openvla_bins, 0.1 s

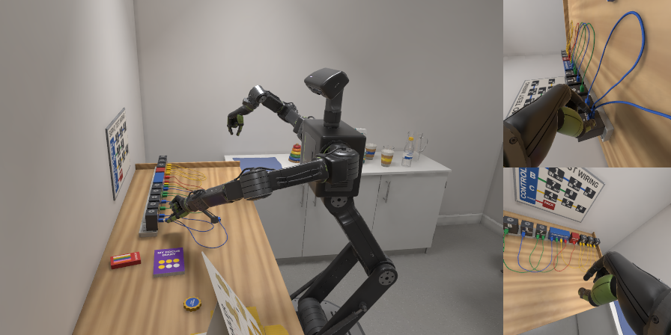R -82 -169 1742, -7 95 31, -91 -19 38, 7, tips 15 31 125, 15 63 125, 7 44 74, -10 40 66, -21 39 59. L -330 209 1456, -78 60 19, 5 36 -93, 2, tips 14 -34 124, 16 -58 126, 7 -45 63, -10 -43 56, -22 -42 51. Base. Camera 781, 3 -94 -35

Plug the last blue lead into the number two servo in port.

128 128 128 128 128 128 18 128 128 128 128 128 128 128 128 128 128 128 128 128 128 128 126 131 129 128 128 128 0 128 128 128 128 128 128 128 128 128 128 128 128 128 128 128 128 128 128
